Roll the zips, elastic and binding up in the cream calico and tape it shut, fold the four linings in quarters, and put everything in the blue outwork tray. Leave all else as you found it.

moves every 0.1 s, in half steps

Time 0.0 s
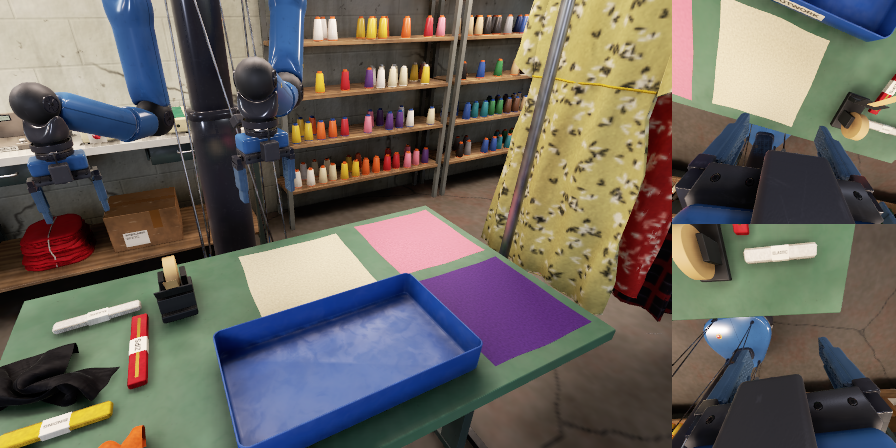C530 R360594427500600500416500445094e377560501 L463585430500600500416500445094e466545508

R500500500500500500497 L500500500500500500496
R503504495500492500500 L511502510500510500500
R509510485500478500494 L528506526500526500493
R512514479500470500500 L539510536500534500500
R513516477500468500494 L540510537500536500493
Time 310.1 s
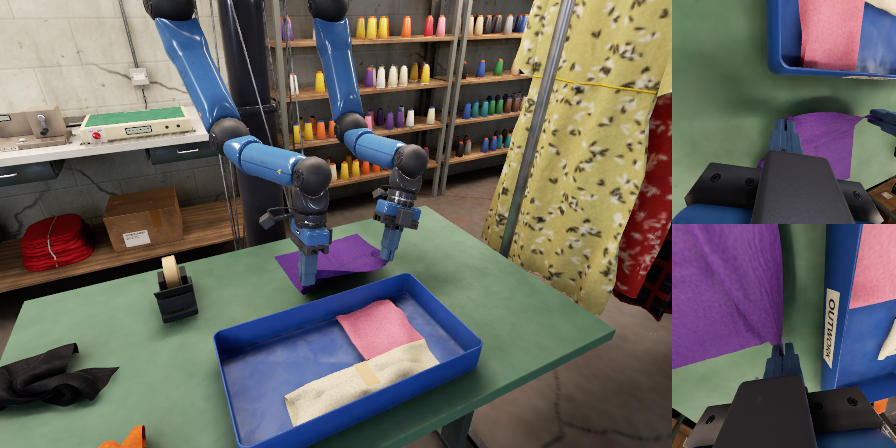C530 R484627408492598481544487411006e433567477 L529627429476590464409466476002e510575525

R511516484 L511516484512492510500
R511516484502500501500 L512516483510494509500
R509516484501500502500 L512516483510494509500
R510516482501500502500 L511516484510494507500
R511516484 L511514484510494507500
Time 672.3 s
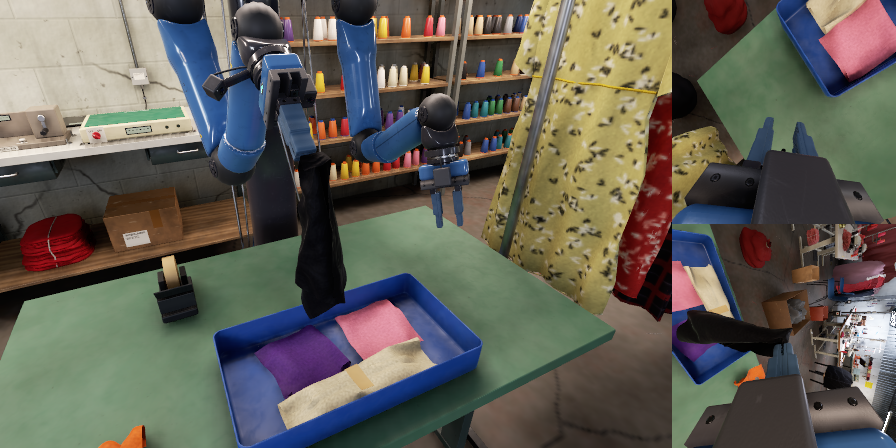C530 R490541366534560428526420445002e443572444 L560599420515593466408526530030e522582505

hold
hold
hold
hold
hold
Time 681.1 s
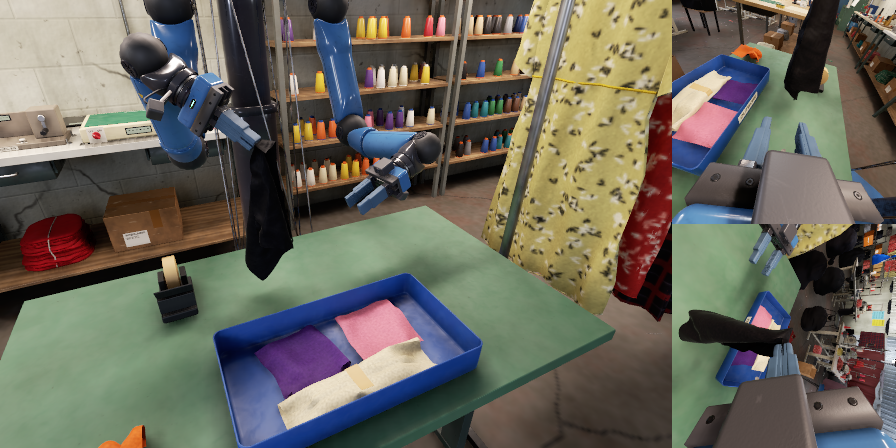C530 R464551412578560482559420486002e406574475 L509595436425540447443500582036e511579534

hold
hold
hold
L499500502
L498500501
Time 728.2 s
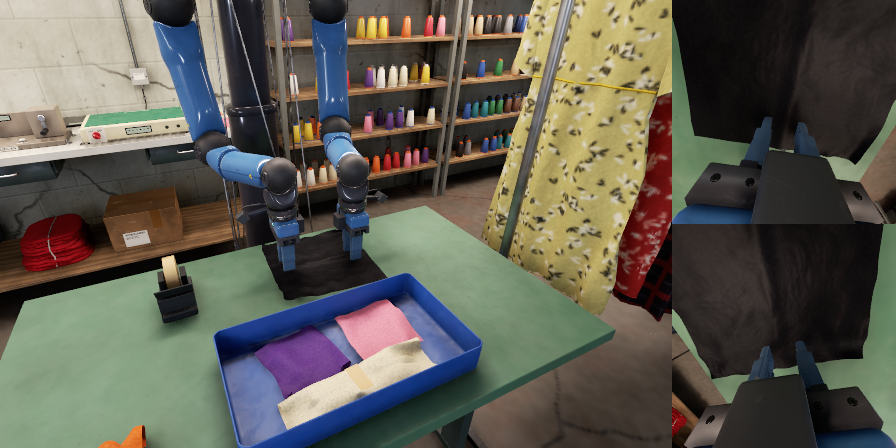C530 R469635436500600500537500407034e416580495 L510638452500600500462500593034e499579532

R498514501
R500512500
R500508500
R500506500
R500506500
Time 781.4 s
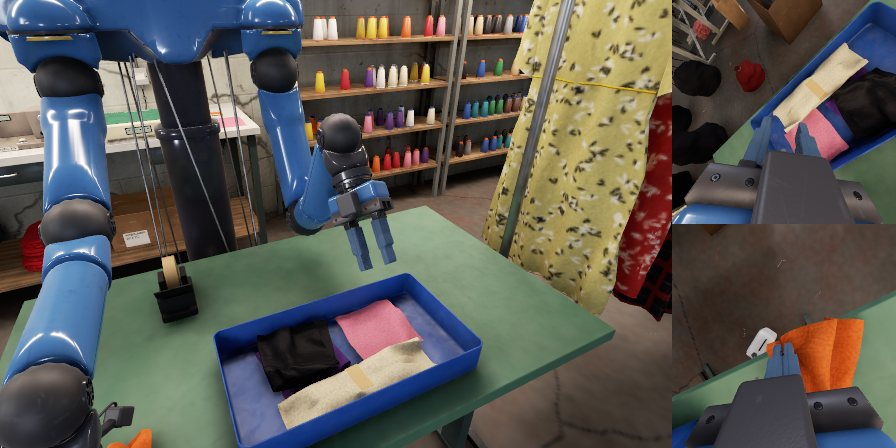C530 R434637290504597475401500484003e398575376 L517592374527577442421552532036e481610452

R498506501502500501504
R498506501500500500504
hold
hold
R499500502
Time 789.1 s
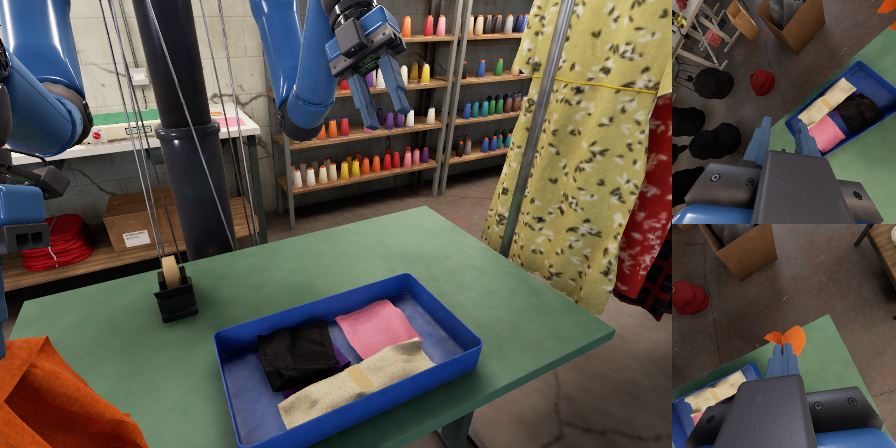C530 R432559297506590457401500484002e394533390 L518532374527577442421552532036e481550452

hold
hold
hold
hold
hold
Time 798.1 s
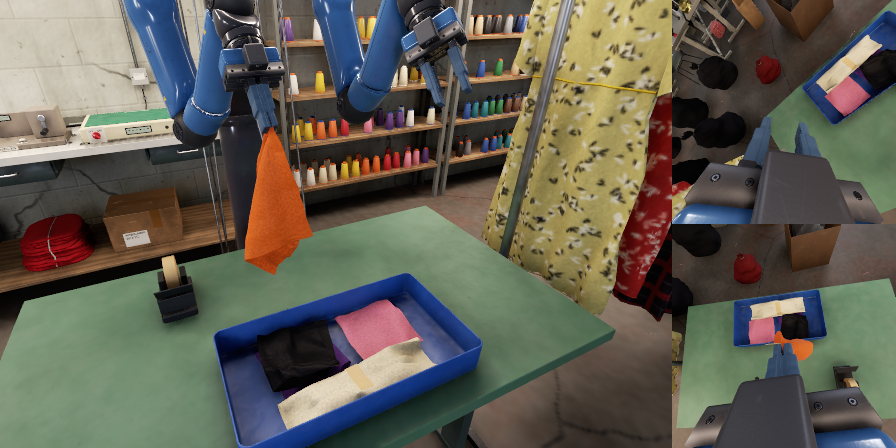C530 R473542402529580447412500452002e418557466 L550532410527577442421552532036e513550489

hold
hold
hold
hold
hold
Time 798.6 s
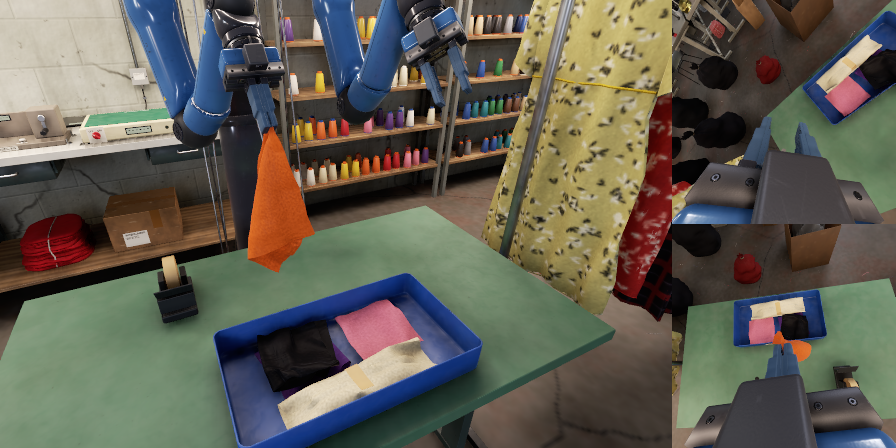C530 R473542402529580447412500452002e418557466 L550532410527577442421552532036e513550489

hold
hold
hold
hold
hold
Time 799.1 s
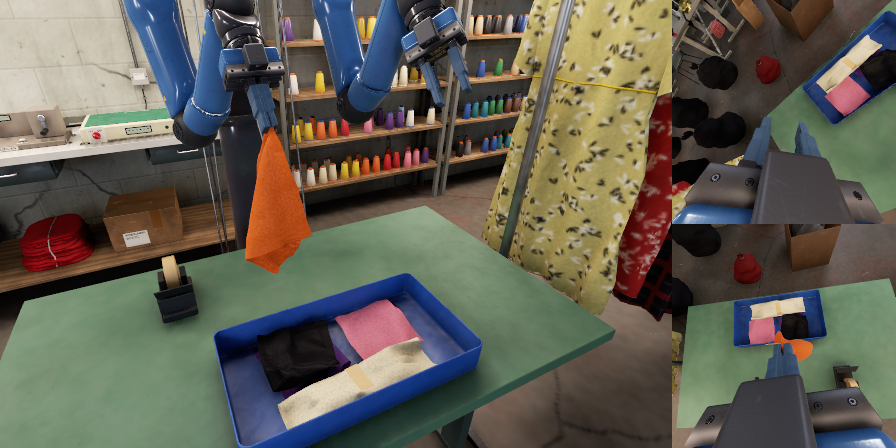C530 R473542402529580447412500452002e418557466 L550532410527577442421552532036e513550489

hold
hold
hold
hold
hold
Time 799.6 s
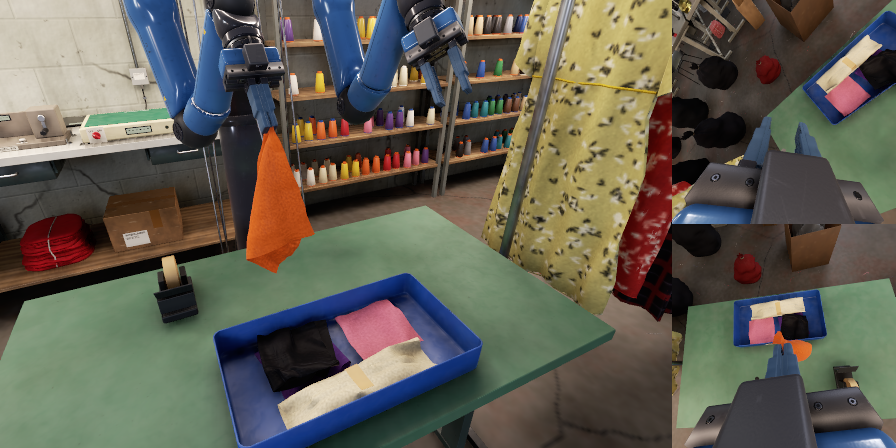C530 R473542402529580447412500452002e418557466 L550532410527577442421552532036e513550489

hold
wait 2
R499502502 L496512501497514503500
R499506502502500501500 L493524504493528504500
R499506504 L492528506490534505500
R499506504502500501500 L492526506492534506500
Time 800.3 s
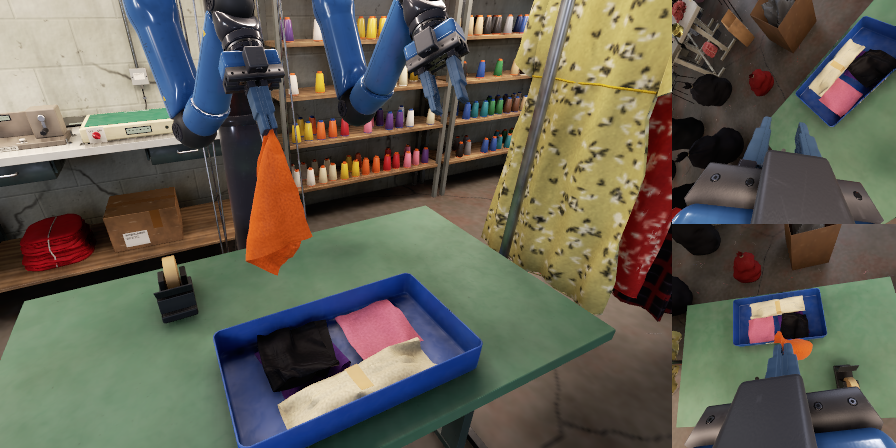C530 R473543402529580448412500452002e417558466 L548536411515575435426552543036e514552495

R499506502501500502500 L491528508492532506500
R499508502501500502500 L489528507492532506500
R499508502504500501500 L488528507490534505500
R499506502 L489528507490534505500
R499506502502500501500 L489528509492532506500
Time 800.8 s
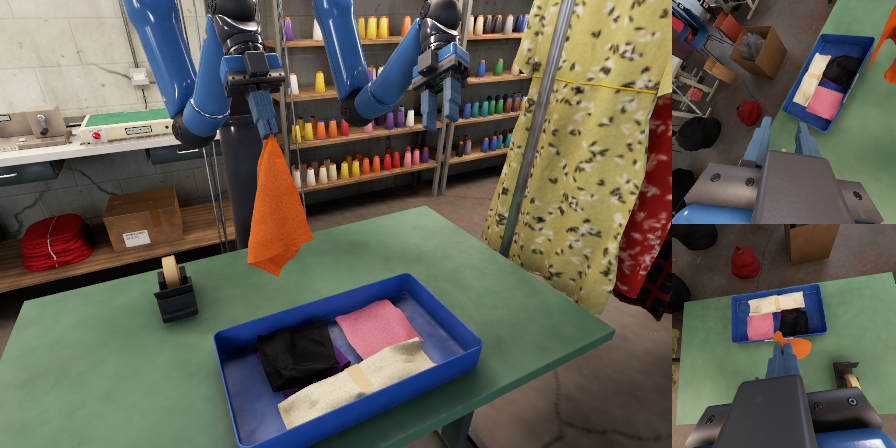C530 R472545403528582449412500452002e417558467 L546544412489569429440553560036e515555503

R499506504 L488530511492532506500
R499506504502500501500 L488530511492532506500
R499506502 L488530511492532506500
R499508502501500502500 L488532511492532506500
R499508502 L490532512492534506503
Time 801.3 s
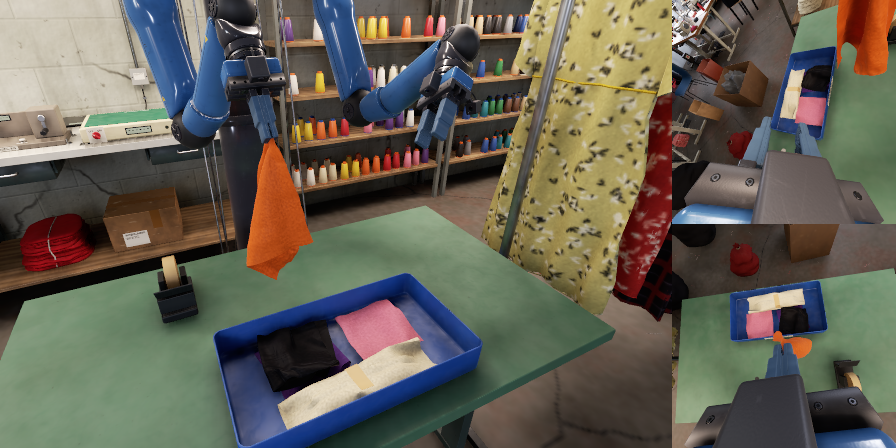C530 R472547403527583451412500452002e416558467 L542553415463562431458555572036e516556506

R499506502502498501500 L490530512492534506500
R499506502504498501500 L490532514492530506500
R497506503 L487534515502522509500
R497506503502500501500 L486534512512514514500
R499506504502500501500 L482534511516510515500
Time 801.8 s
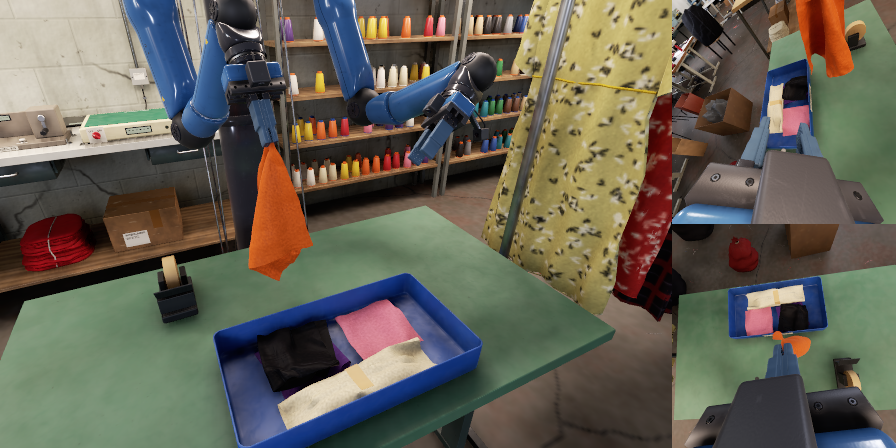C530 R472549404526584453413500451002e416558468 L539562419442557442471553580039e519555506

R499508502 L480536511516508515500
R499508502502500501500 L478536510516508515500
R499506502504500501500 L474536509518510516500
R499506502 L470536508518510516500
R499506502501500502500 L469536507516508515500
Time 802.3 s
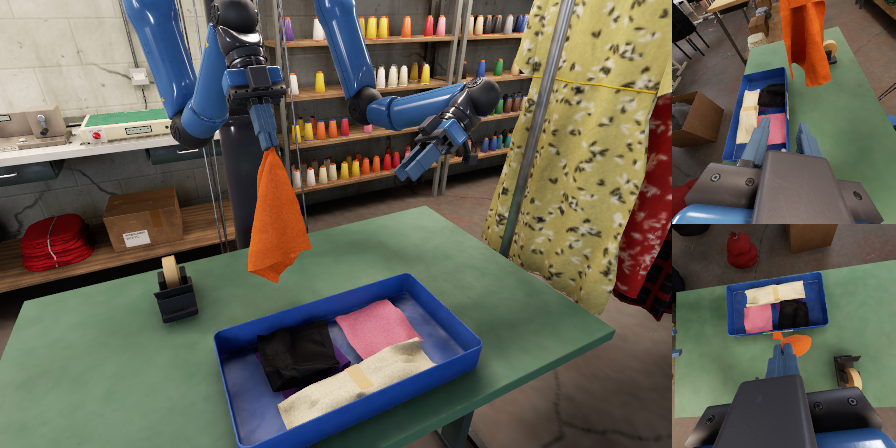C530 R472551404526585454413500452002e415559468 L532572421429555457472534590039e520554503

R499506504501500502500 L467538507516508515500
R499506504502500501500 L462538507516510515500
R499508504502500501500 L462538507516510515500
R499506502502500501500 L463538506516510515500
L460538502516508515500
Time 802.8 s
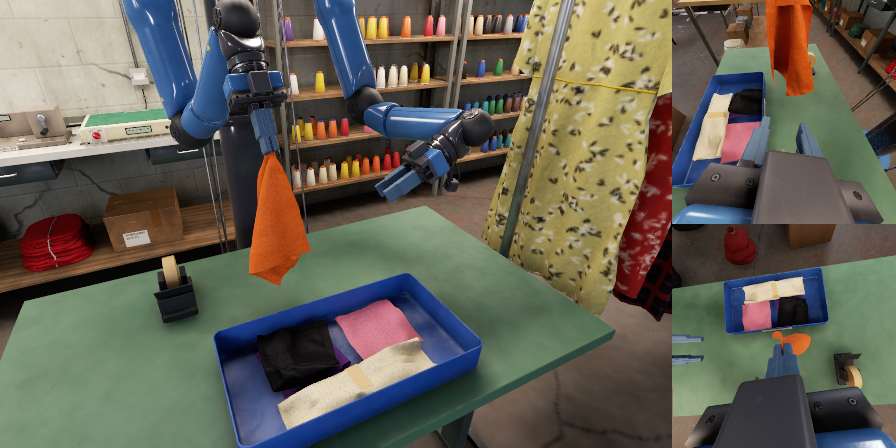C530 R472553405524586456412500452002e415559469 L522583423418549472477516596039e519553501

L459538504516508515500
L459538504516510515500
L461536505514508515500
L476522503508504509500
L493506502503502503500
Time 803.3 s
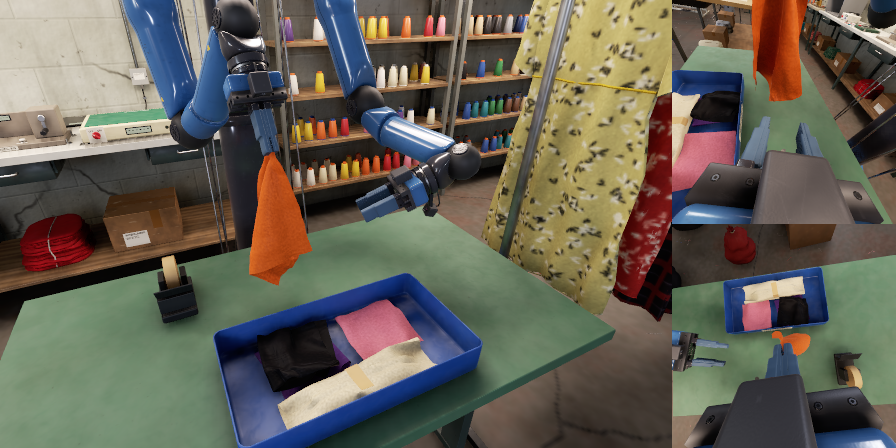C530 R472553405524586456412500452002e415559468 L512592424410540484482500598039e519552497

R499500502 L500498500
hold
hold
hold
hold
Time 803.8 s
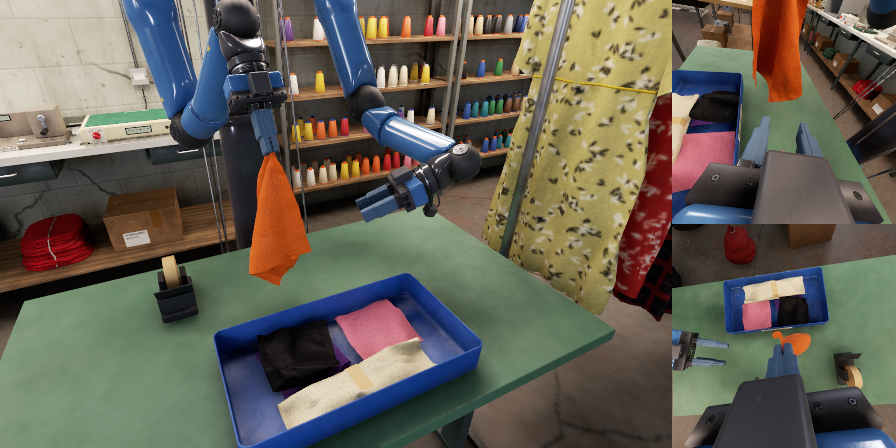C530 R472553405524586456412500452002e415559469 L512592424410540484483500599039e519552496

hold
hold
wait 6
L488502490499494502500
L479504479499490504500
L473504477499490504500
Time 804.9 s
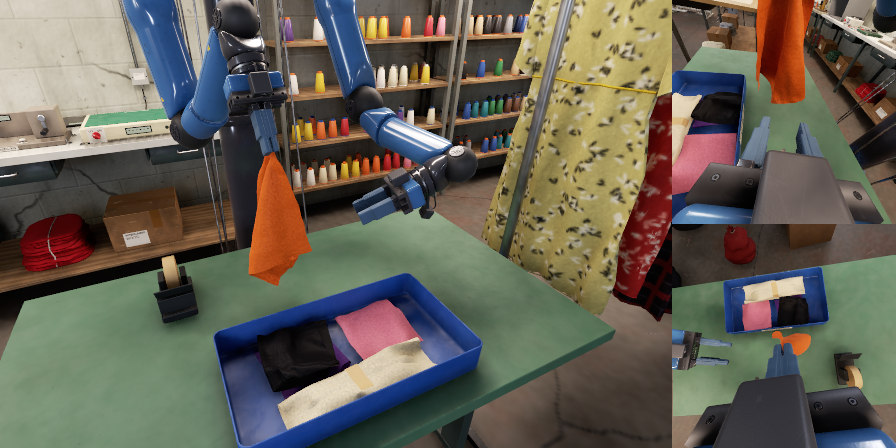C530 R472553405524586456412500452002e415559469 L510593422410539481479500598039e518552497

L476504476499490504500
L476504476499488504500
L475504478497488503500
L475504478497488503500
L476504476499488504500
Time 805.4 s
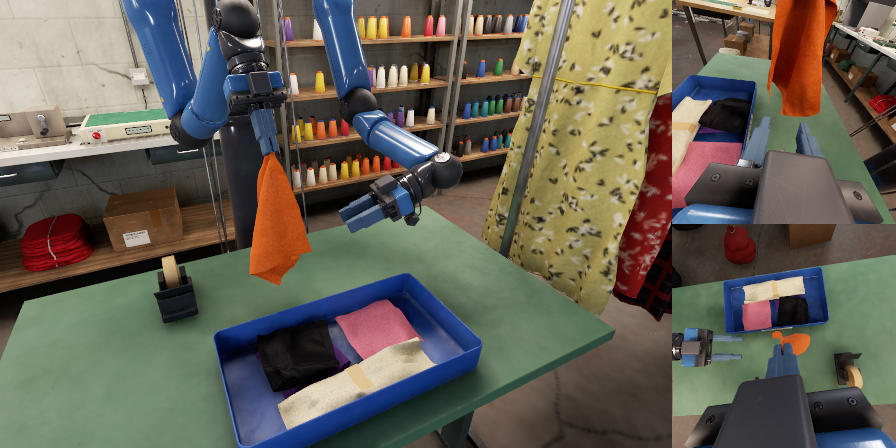C530 R472553405524586456412500452002e415559469 L503594415411536471469501595039e514554498

L476504476499488504500
L475506478499488504500
L475504478499490504500
L476504476499490504500
L478504477499488504500
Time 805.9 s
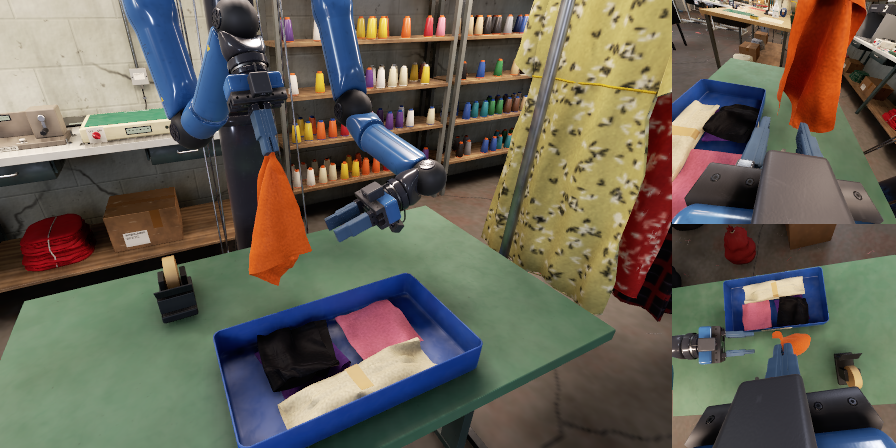C530 R472553405524586456412500452002e415559469 L496595409413532462459500591039e511555499

L479504479499488502500
L487502488
hold
hold
hold
hold
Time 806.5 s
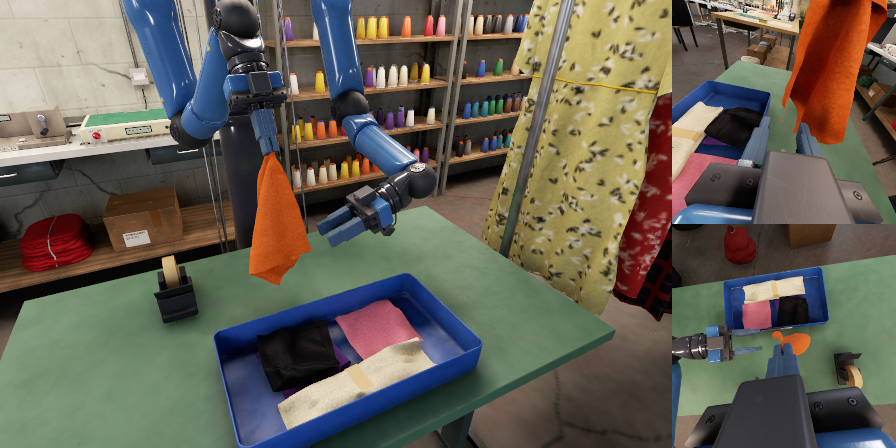C530 R472553405524586456412500452002e415559469 L494596406415531457455500589039e509556500

L491502495499500502497
L482506490
L478506489
L480506490
L480506490
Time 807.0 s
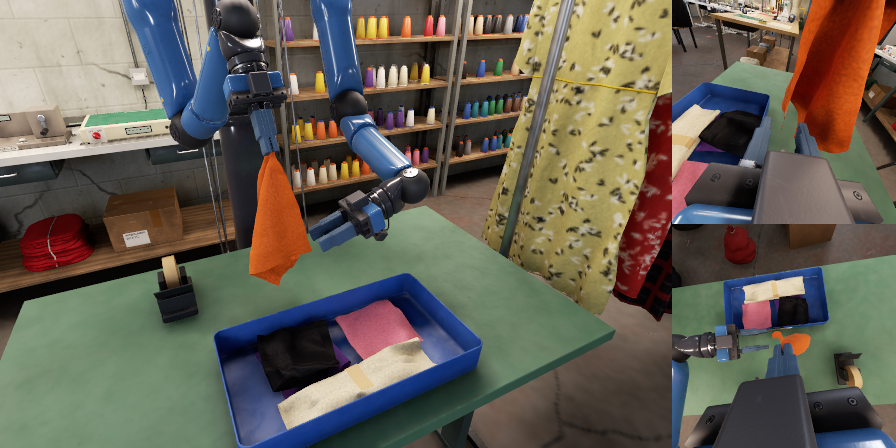C530 R472553405524586456412500452002e415559469 L489598403415530457455500589036e508555498

L480506490
L480506490
L480506490
L480506490500500500497
L482504490
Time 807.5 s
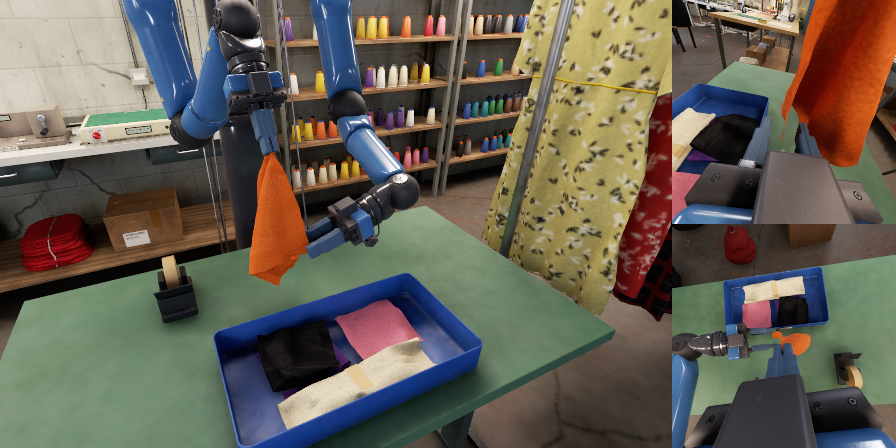C530 R472553405524586456412500452002e415559469 L483599400415530457455500589036e507555496

L489502495
hold
hold
L499500502500500500495
hold
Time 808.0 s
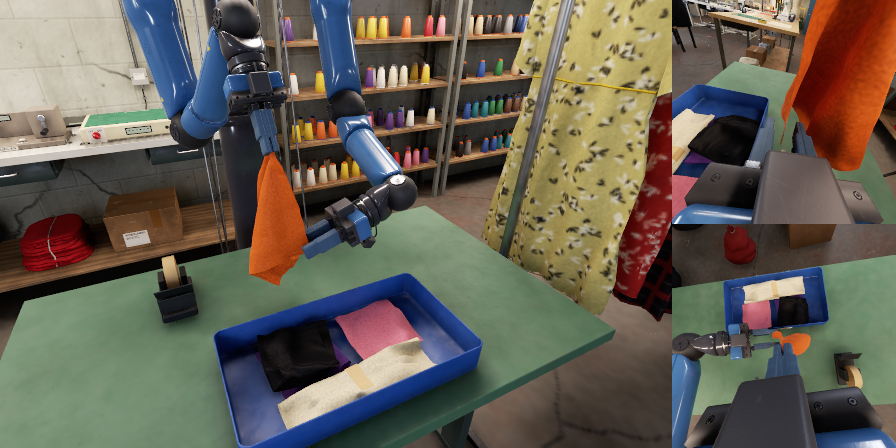C530 R472553405524586456412500452002e415559469 L482600400415530457455500589028e506554496

L500500500500500500495
hold
L500500500500500500495
hold
L500498500500500500495
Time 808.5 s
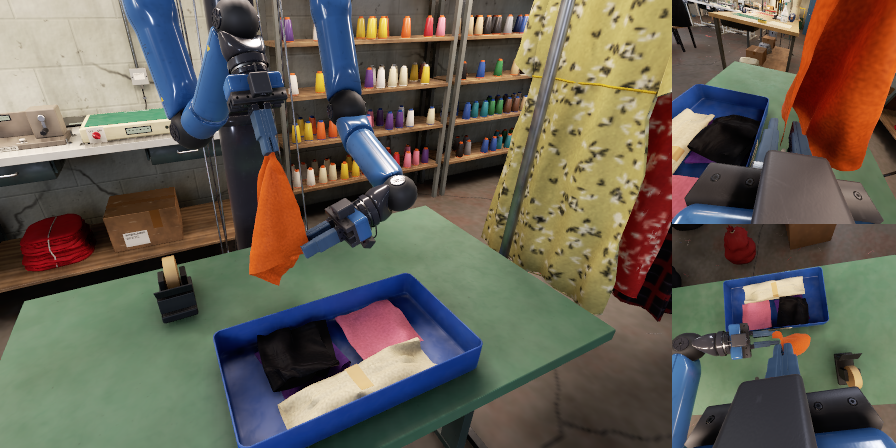C530 R472553405524586456412500452002e415559469 L482600400415530457455500589013e507554496

hold
L500500500501500498496
hold
L499500502500500500497
hold
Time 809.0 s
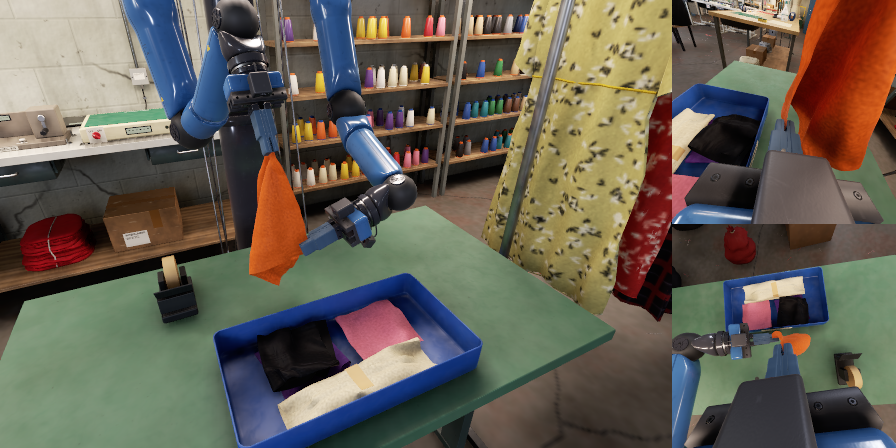C530 R472553405524586456412500452002e415559469 L482600400415531457455500589002e506554496

L500498500500500500497
hold
hold
L500500500500500500504
hold
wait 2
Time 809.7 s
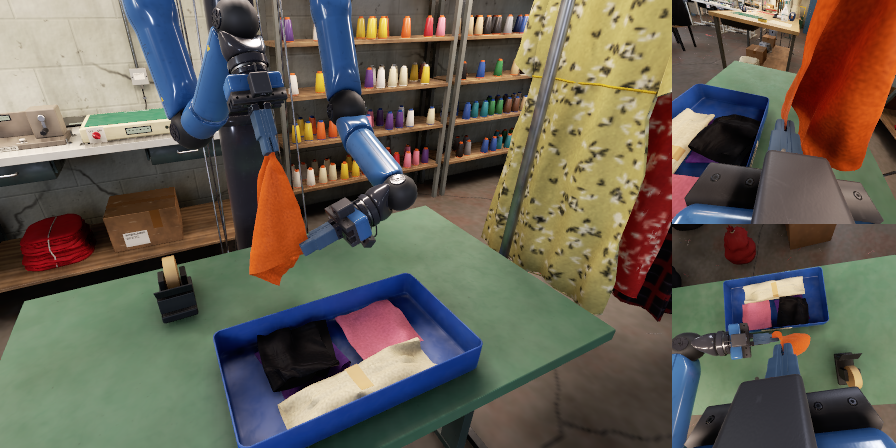C530 R472553405524586456412500452002e415559469 L483600400415531457455500589002e506554496

hold
hold
R500498500499494504500 L503498503499498498500
R499498502498488508500 L507498506500498494500
R499500502497484510500 L508498507502498492500
R499500502495482509500 L510496507502498492500
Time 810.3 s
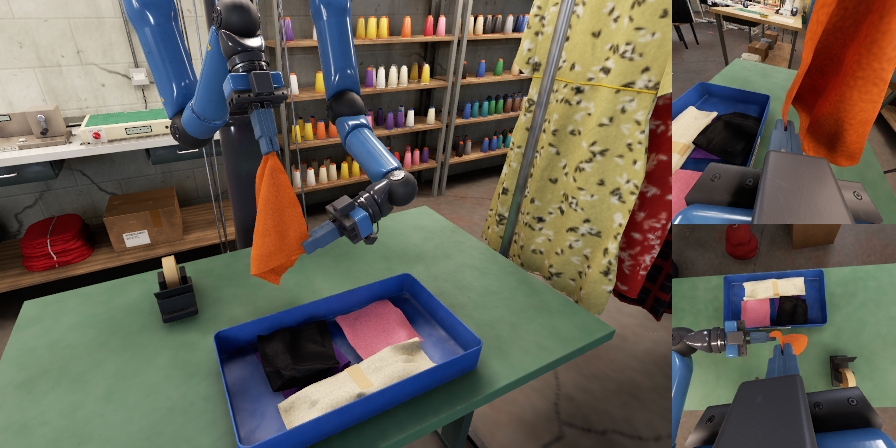C530 R472553405524587457417495445002e415559468 L484599401417534456454501589002e506555498

R499500502495482509500 L510496507502498492500
R501500502497482511500 L512496508502498492500
R501500502497480511500 L512496508501498490500
R499500502495480511500 L512496508501498490500
R499500502494478513500 L514496508503496490500
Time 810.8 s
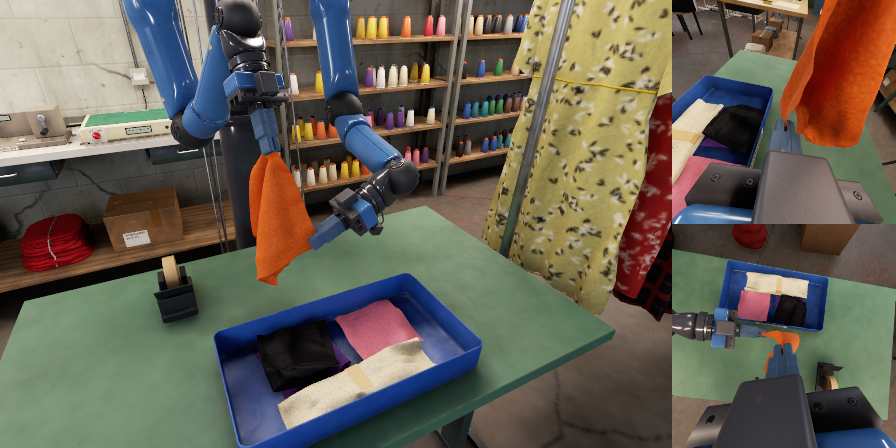C530 R472554406523587457429485431002e415558468 L487599403421542455452504588002e505557502

R499500502493476515500 L514496508503496490500
R499500502493476515500 L514496510502498488500
R499500502494476513500 L516494511502498488500
R499500502496474513500 L517492512503496489500
R499502502495474515500 L517494512503496489500
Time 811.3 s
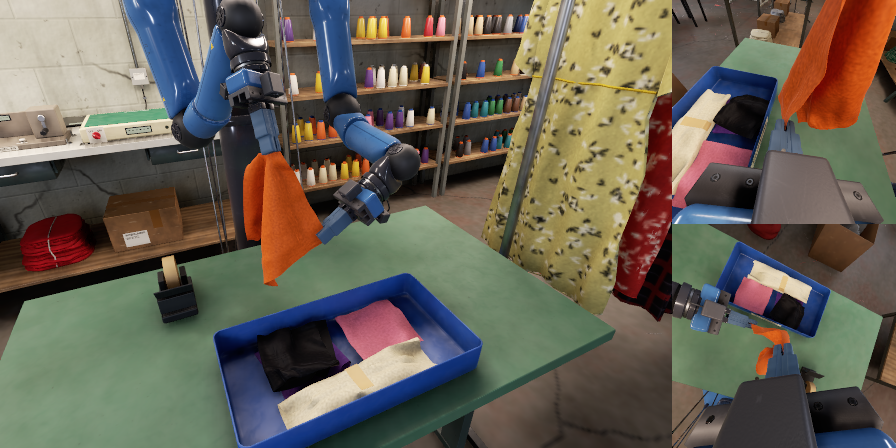C530 R472554406521588457450472418002e416558468 L492597406428551454450507586002e504558506

R499502502493474517500 L517494512504496487500
R498502501493472517500 L517492512502496486500
R498504501495470515500 L517492513502496486500
R498504501496470513500 L519492514504496487500
R499504502496470513500 L519490512504498487500
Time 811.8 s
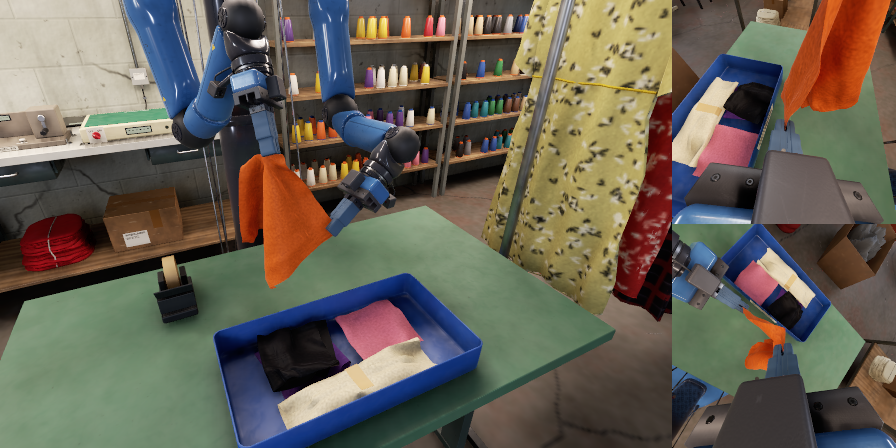C530 R471555406520589458479462410002e416558468 L497595409437562453447510584002e502560510

R500504500495470515500 L519488512502498486500
R498506499495468515500 L519488514502496486500
R498506499495468515500 L518488516504496487500
R500506500495468515500 L519488514505496485500
R500506500495468515500 L521488515503496484500
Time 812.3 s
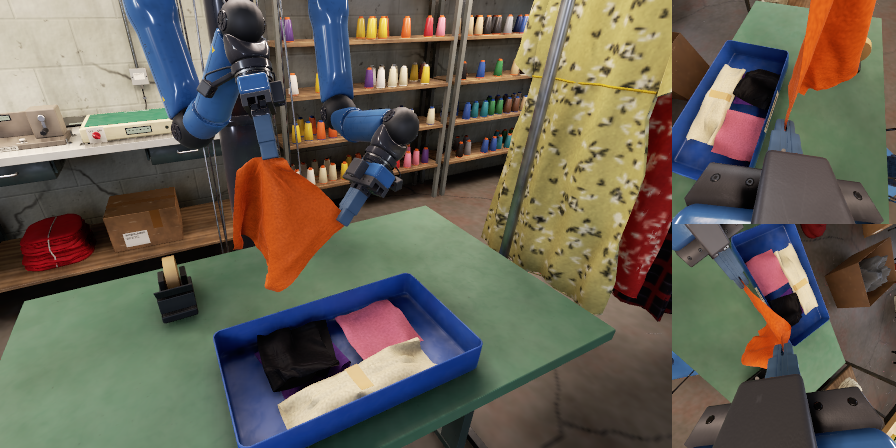C530 R471556406519590460512458410002e416558468 L502592413448571453446515583002e501560513

R499508502495468515500 L519486514503496484500
R499510502495468515500 L519486514502496486500
R500510500495466515500 L519486514502496486500
R500508500495466515500 L519484514503496484500
R502510501495466515500 L519484514503498484500
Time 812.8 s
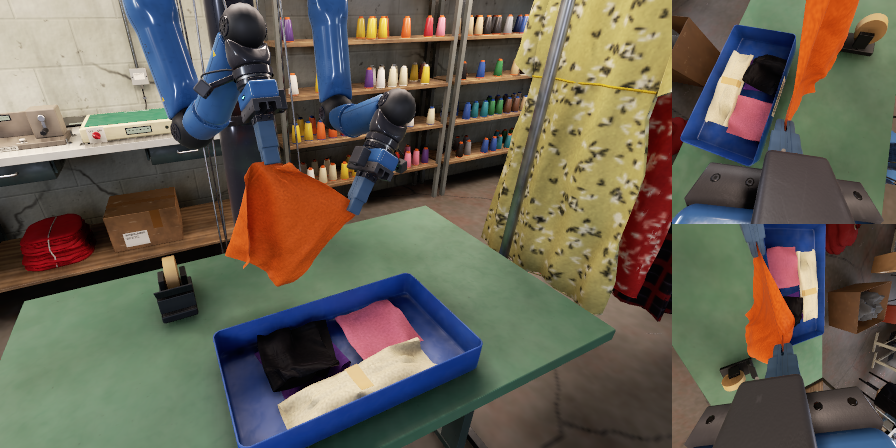C530 R471559406518591462546458422002e415558468 L507588417460579453446521581002e500561516

R502510501495466515500 L517486513503498484500
R501510502496468513500 L517484513501498484500
R503510503498468514500 L514484515501498484500
R504510501498466514500 L515484513501498484500
R504510501496468513500 L515484513501498484500
